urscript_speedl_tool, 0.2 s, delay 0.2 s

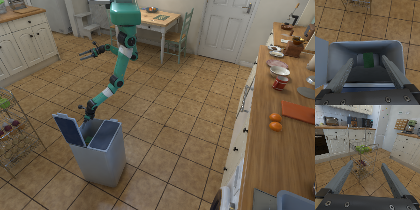R -639 741 1471, -90 21 -39, -40 -1 92, 80. L -532 1079 999, -42 91 7, 16 0 99, 80. Base. Camera 1720, 2 65 76, 100 -4 0

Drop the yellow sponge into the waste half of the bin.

speedl(in_tool([0.000, 0.000, 0.000, 0.00, 0.00, 0.00]), a=5) # right
rq_move(0) # right
speedl(in_tool([0.045, 0.050, -0.106, 0.00, 0.00, 0.00]), a=5) # left
rq_move(0) # left
set_base([0.000, 0.000, 0.00])
